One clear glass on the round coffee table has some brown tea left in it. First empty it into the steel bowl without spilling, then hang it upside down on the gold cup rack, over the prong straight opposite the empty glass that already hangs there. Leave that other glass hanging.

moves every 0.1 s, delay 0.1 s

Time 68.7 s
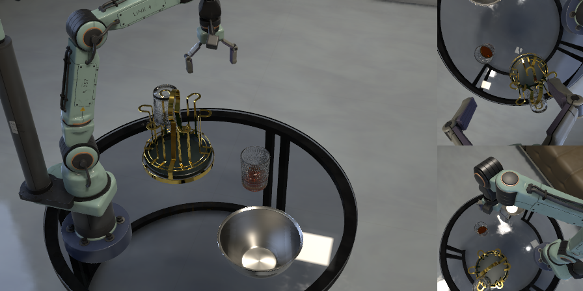C540 R494684539499600503406500467092e434643509

hold
R508504501501501499500
R519510502502503498500
R533519503504506497500
R543527504506508495500
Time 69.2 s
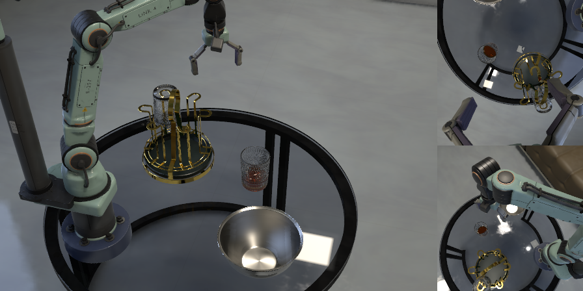C540 R498687540501600504405502469092e437643509

R546534503509510494500
R544538503512511494500
R538540502514511494500
R532541502516511494500
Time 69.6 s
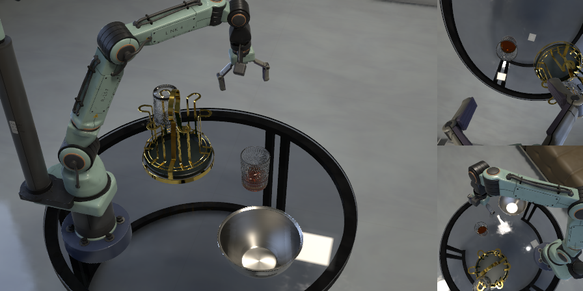C540 R515700542508598516402511483092e450647504

R523541500518511494500
R517539500519510495500
R510538499519510495500
R506537499519509496500
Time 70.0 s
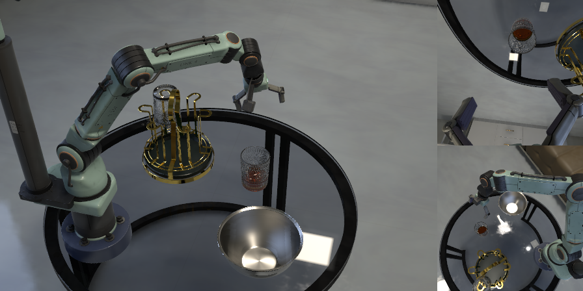C540 R523715542518592536402519500092e458653491

R501536497519509496500
R499535497519509497500
R496535496519509497500
R494534496519509498500
